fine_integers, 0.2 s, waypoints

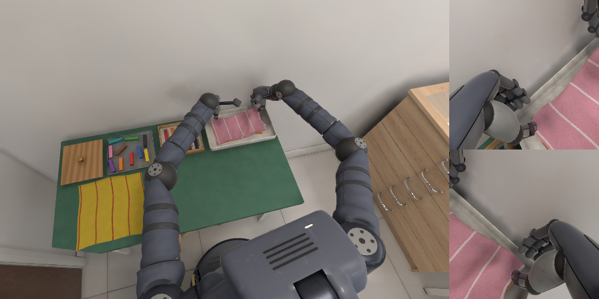R 717 -252 81, -3 7 -100, 98 17 -2, 28, tips 15 26 124, 21 68 126, 4 68 126, -13 69 121, -28 70 109. L 723 -62 80, -3 -7 -100, -97 25 2, 28, tips 15 -25 125, 21 -68 126, 4 -68 126, -12 -69 122, -27 -70 110. Base. Camera 110 106 924, 45 -16 -88, -28 -96 3
71689,-25207,8126,-19790,-23538,-523,2771,1481,2553,12435,2098,6800,12564,397,6847,12558,-1285,6908,12143,-2795,7032,10926,72318,-6226,8017,18871,-24256,475,2804,1463,-2504,12460,2102,-6818,12551,393,-6799,12553,-1236,-6858,12175,-2738,-7041,10951,0,0,0

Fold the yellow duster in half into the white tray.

70906,-25450,10644,-19821,-23663,-752,2794,1491,2509,12445,2095,6807,12562,400,6855,12555,-1282,6915,12140,-2790,7051,10927,71581,-5831,10580,18895,-24317,638,2776,1476,-2484,12463,2099,-6825,12549,396,-6806,12550,-1237,-6844,12171,-2733,-7059,10952,3,3,-2
